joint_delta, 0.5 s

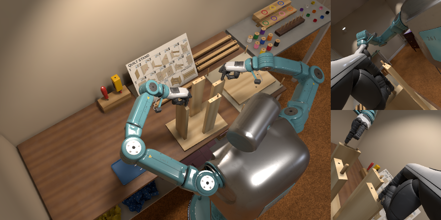R joints 67 69 -37 134 -97 60 -154, 419 -179 1196, 23 30 -93, 73 58 36, 0, tips 21 44 80, 18 48 125, 6 43 75. L joints 114 38 -99 92 -23 67 115, 404 58 1198, -18 -29 -94, 29 90 -33, 0, tips 21 -44 80, 18 -43 123, 6 -43 74. Torso joints 350. Base. Camera -164 540 2397, 43 -27 -86, -57 -82 -2

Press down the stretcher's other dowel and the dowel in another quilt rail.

R557485486484533546505500t500500500i500497499m500500500 L531494486497519510508500t501500499i500504498m500500500 T498 B500500500
